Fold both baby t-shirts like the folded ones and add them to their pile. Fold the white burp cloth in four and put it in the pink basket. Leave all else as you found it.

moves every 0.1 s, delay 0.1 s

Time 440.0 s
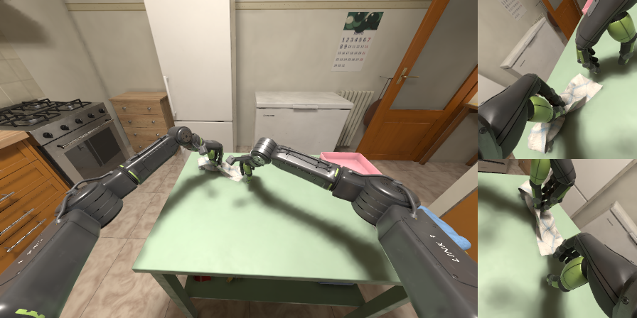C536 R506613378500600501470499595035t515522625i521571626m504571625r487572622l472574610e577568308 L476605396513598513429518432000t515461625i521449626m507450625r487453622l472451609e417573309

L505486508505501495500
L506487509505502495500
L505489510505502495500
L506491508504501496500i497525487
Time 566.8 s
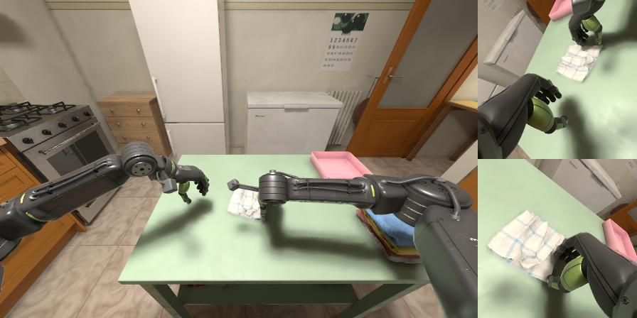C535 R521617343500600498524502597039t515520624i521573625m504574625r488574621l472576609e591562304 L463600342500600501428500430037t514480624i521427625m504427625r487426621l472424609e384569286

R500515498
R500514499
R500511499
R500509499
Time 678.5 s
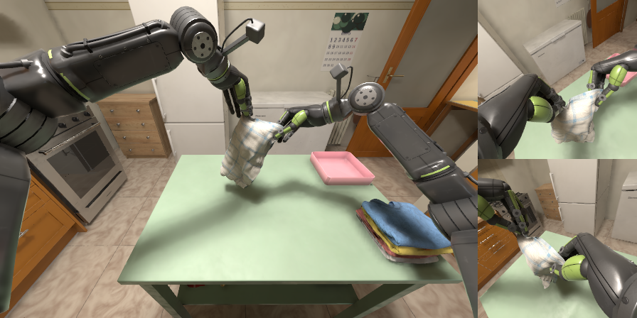C535 R527554361428565476470503595000t517541625i522553626m504548625r487547622l472549609e605563294 L505538365533594502476511404000t514454623i522449626m503450628r488453622l472451609e420517301

R504489509505505490500 L498499508500498496500
R504488509505505489500 L499499507500498495500
R504487509505505489500 L498499508500497495500
R503487509506504490500 L498499508500497496500
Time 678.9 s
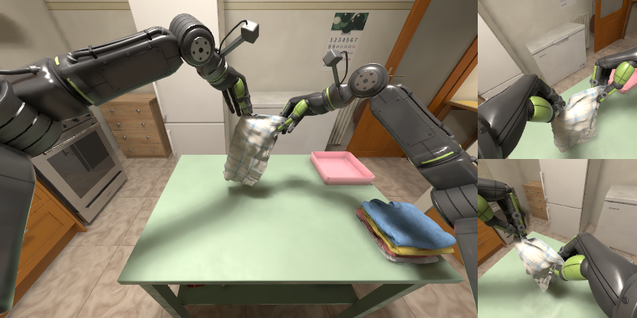C535 R530550366438577486477500597000t517542625i522553626m504548625r487547622l472549609e603556296 L505538369539592503480512403000t514454623i522449626m503450628r488453622l472451609e420519302

R502487509506504489500 L498499508500498496500
R502487509505505489500 L499499507500498495500
R501487509505505490500 L498499508500497495500
R500487509506505490500 L498500508501497496500m503516490
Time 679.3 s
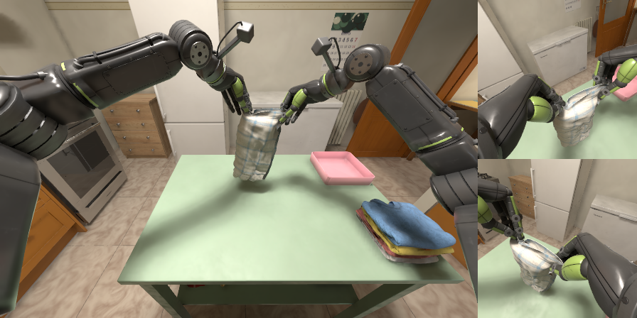C535 R532545371450587496483495598000t517542625i522553626m504547624r487547622l472549609e600548298 L505538373545589504485513402000t514454623i522449626m503449628r488453622l472451609e420521303

R500487509506505489500 L498500508500497496500
R500487509505505489500 L498499507500497495500
R500487509505504490500 L498499507500498495500e501501501
R500489507504504492500 L498499506500498497500e501501500
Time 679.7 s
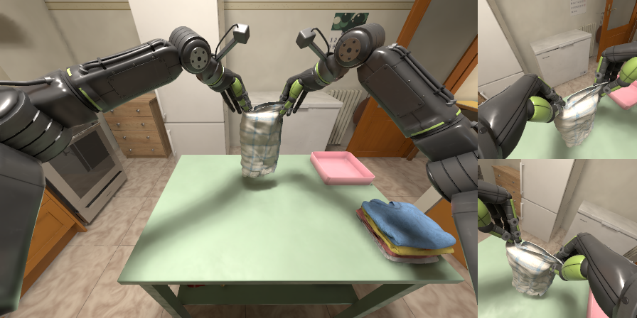C535 R532540376465593506489489599000t517542625i522553626m504547624r487547622l472549609e595542300 L505538377551586507490514401000t514454623i522449626m502449628r488453622l472451609e420523304

R500492505503503494500 L499499504500498498500e501502501
R501495502
R500497500501500499500
hold
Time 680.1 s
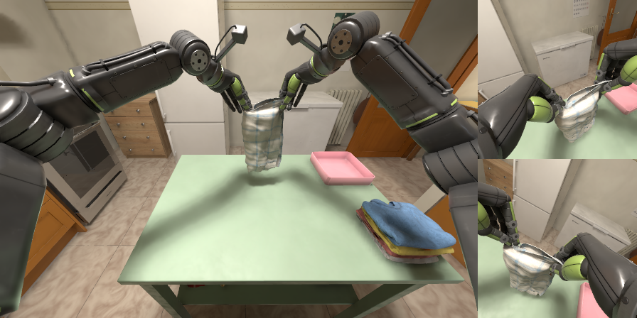C535 R532538378472595510491487599000t517542625i522553627m504547624r487547622l472549609e592538301 L505538379553585507492514401000t514454623i522449626m502449628r488453622l472451609e420523304

hold
hold
hold
hold
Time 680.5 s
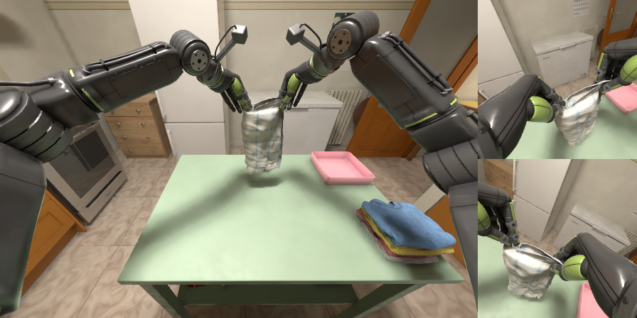C535 R532538378472595511491486599000t517542625i522553627m504547624r487547622l472549609e591537301 L505538379553585507492514401000t514454623i522449626m502449628r488453622l472451609e420523304

hold
hold
hold
hold
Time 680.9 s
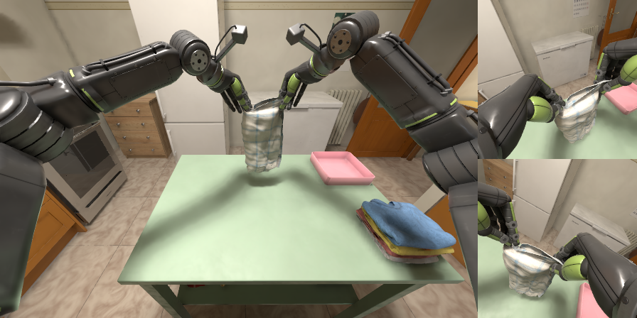C535 R532538378472595511491486599000t517542625i522553627m504547624r487547622l472549609e591537301 L505538379553585507492514401000t514454623i522449626m502449628r488453622l472451609e420523304

hold
hold
hold
hold
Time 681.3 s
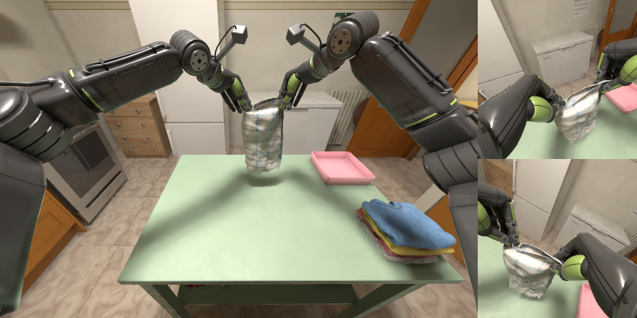C535 R532538378472595511491486599000t517542625i522553627m504547624r487547622l472549609e591537301 L505538379553585507492514401000t514454623i522449626m502449628r488453622l472451609e420523304

hold
R500500502502500500500 L498498502502500500500
R500501506503500500500 L498498505503500500500
R499502510504499500500 L498497508504499500500
R497503512505498500500 L498497511506498500500
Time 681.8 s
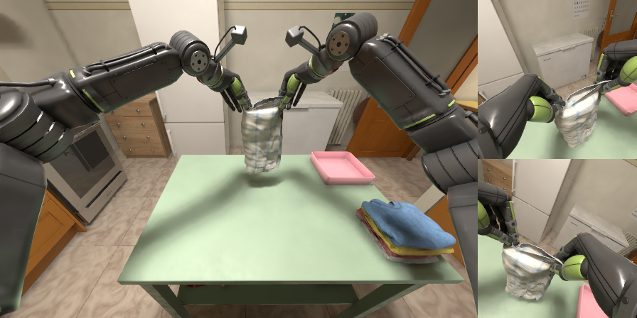C535 R532538380472595513491484598000t517542625i522553626m504547624r487547622l472549609e591538301 L505538380553584509492516402000t514454623i522449626m502449628r488453622l472451609e420523305

R497503514506498500500e498504501 L498496512507498500500
R497502513507498500500 L498496512506499501500
R497501510506499500500 L499496509505499501500
R498501507504499500500 L500497506504499500500
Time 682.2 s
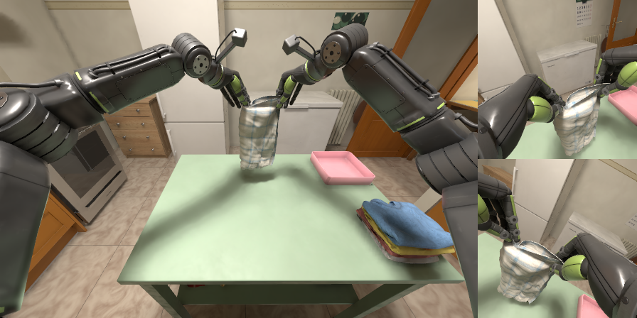C536 R531539386472594520488476596000t517542625i522553627m504547624r487547622l472549609e590539302 L504536386552583518494524403000t514454623i522449626m502449628r488453622l472451609e421523305

R498500503
L499498500
R499499499
hold
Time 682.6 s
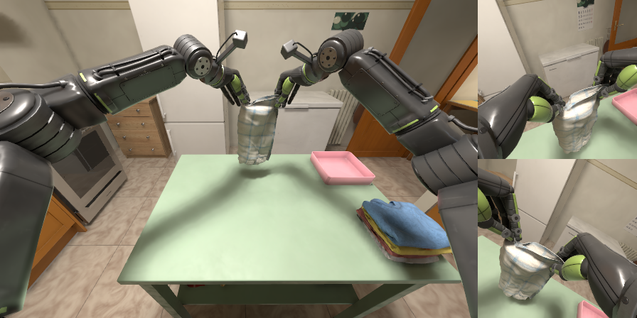C536 R531540389472593523488473595000t517542625i522553627m504546624r487547622l472549609e590540302 L504536388552583521495527404000t514454623i522449626m502449628r488453622l472451609e422524305

L500499498
hold
B500499500
B500493500
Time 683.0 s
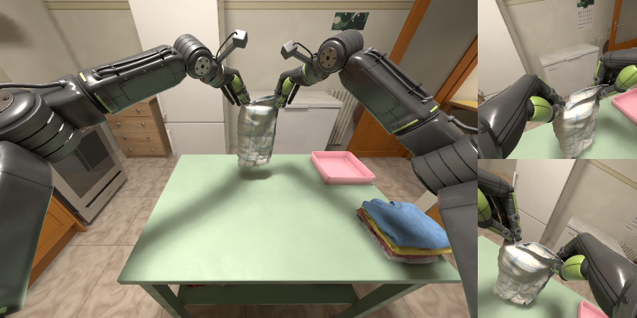C535 R531540389472593523488473595000t517542625i522553627m504546624r487547622l472549609e590540302 L504536388552583521495527404000t514454623i522449626m502449628r488453622l472451609e422524305

B501485499
B502475499
B502466498
B503458498
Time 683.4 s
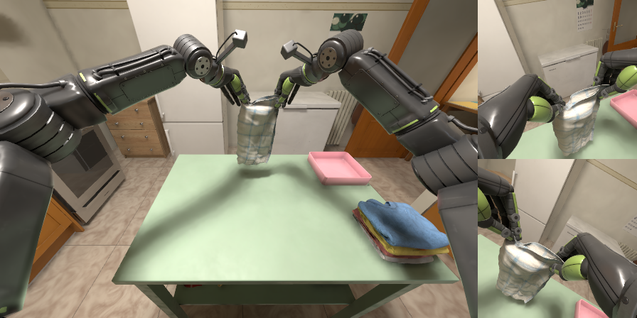C535 R531540389473593523487473595000t517542625i522553627m504546624r487547622l472549609e591540303 L505536388552583521495527404000t514454623i522449626m502449628r488453622l472451609e424524306

B503452497
B503446497
B503442497
B504438497
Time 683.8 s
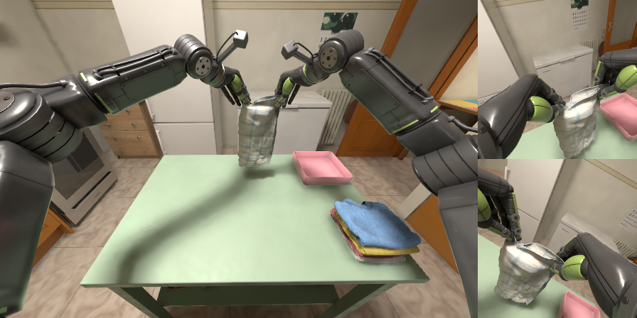C536 R531540389472593523488473595000t517542625i522553627m504546624r487547622l472549609e590540302 L504536388552583521495527404000t514454623i522449626m502449628r488453622l472451609e422524305

B504436497
B504436497
B504436497
B504438497
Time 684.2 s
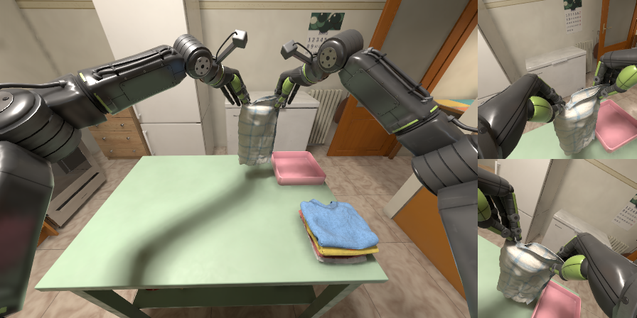C536 R531540389472593523488473595000t517542625i522553627m504546624r487547622l472549609e590540302 L504536388552583521495527404000t514454623i522449626m502449628r488453622l472451609e422524305

B504441497
B503446497
B503452497
B503459498
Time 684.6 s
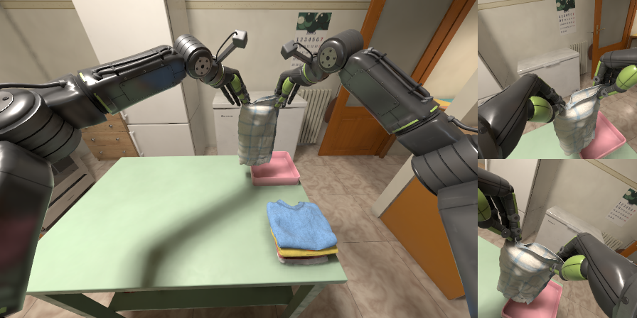C536 R531540389472593523488473595000t517542625i522554627m504546624r487547622l472549609e589540302 L504536388552583521495527404000t514454623i522449626m502449628r488453622l472451609e421524305

B502467499
B501474499
B501483499
B501492499
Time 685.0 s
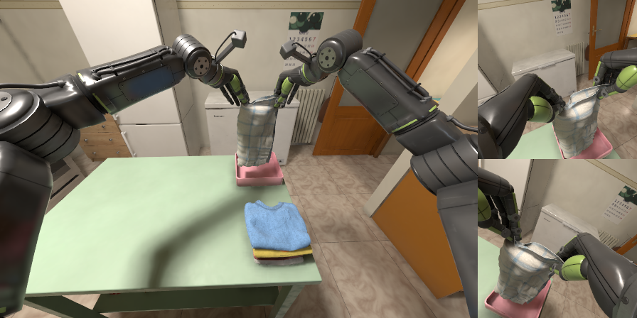C536 R530540389472593523488473595000t517542625i522554627m504546624r487547622l472549609e589540302 L504536388552583521495527404000t514454623i522449626m502449628r488453622l472451609e421524305

hold
hold
hold
hold
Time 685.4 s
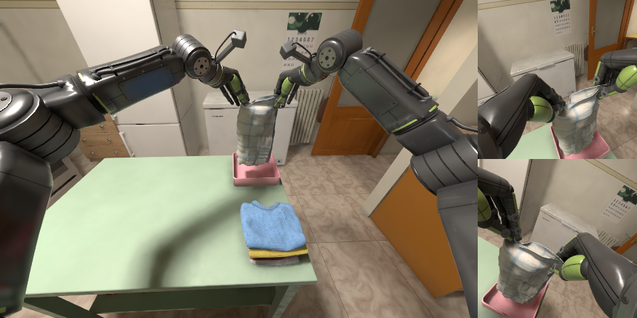C536 R530540389472593523487473595000t517542625i522554627m504546624r487547622l472549609e589540302 L504536388552583521495527404000t514454623i522449626m502449628r488453622l472451609e422524305

hold
hold
hold
hold
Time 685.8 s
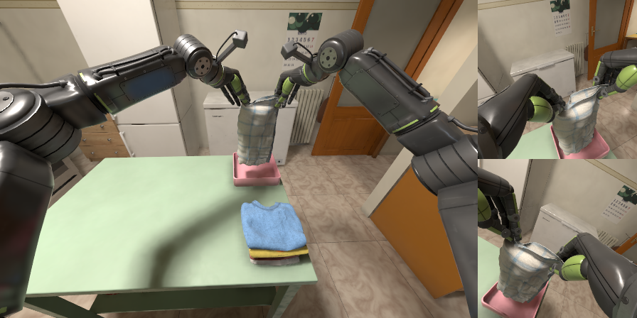C535 R531540389472593523488473595000t517542625i522554627m504546624r487547622l472549609e590540302 L504536388552583521495527404000t514454623i522449626m502449628r488453622l472451609e422524305

hold
hold
hold
hold
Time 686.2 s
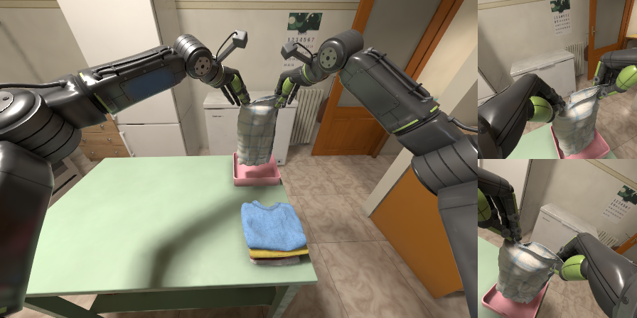C535 R531540389472593523488473595000t517542625i522554627m504546624r487547622l472549609e590540302 L504536388552583521495527404000t514454623i522449626m502449628r488453622l472451609e422524305

R500502497 L500502497
R501506496 L501507496
R503511495 L503512495
R503514495 L503515495
R503517495 L503516495
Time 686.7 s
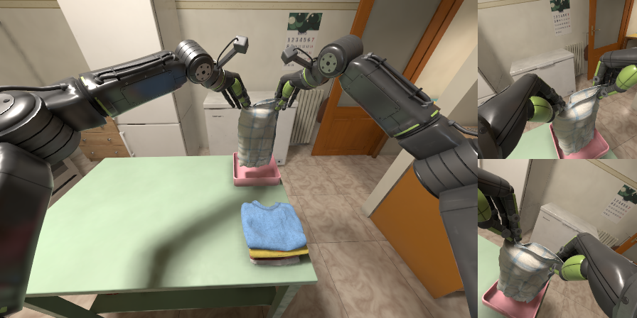C535 R531543388472593523488473595000t517542625i522554627m504546624r487547622l472549609e592542302 L505539387552583521495527404000t514454623i522449626m502449628r488453622l472451609e421525306

R502517496 L502517496
R502517497 L502517497
R501517497 L501517497
R501517498 L501517498
